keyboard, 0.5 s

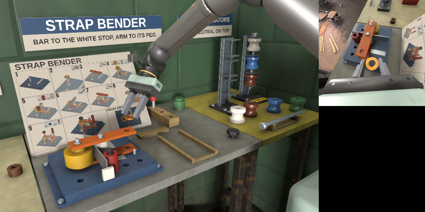R -94 279 739, -41 76 -51, -78 0 63, 39. Camera 404, -1 33 94, 100 2 0

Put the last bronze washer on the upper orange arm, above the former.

> a73 r18 s81 e17 x5
